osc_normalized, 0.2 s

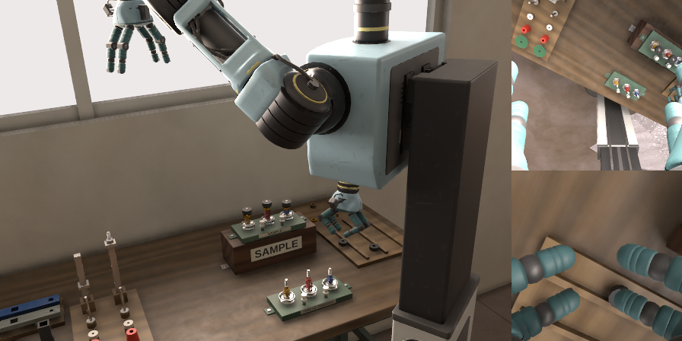R 224 -237 80, 0 22 -98, 100 0 0, 25, tips 19 -21 109, 19 20 109, -19 20 109, -19 -20 109. L 559 115 606, 0 0 -100, 0 -100 0, 112, tips 19 66 131, 19 -66 131, -19 -66 131, -19 66 131. Base. Camera -323 847 777, 57 -73 -37, -80 -59 -5

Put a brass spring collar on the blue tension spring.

[0.091, -0.277, -0.009, -0.108, -0.002, -0.013, 0.57, 0.000, 0.000, 0.000, 0.000, 0.000, 0.000, 0.000, 0.000, 0.000, 0.000, 0.007, -0.001, 0.000, -0.002, 0.000, 0.000, 0.000, 0.000, -1.00, 0.000, 0.000, 0.000, 0.000, 0.000, 0.000, 0.000, 0.000, 0.000, 0.000, 0.000, 0.000, 0.000, 0.000, 0.000]
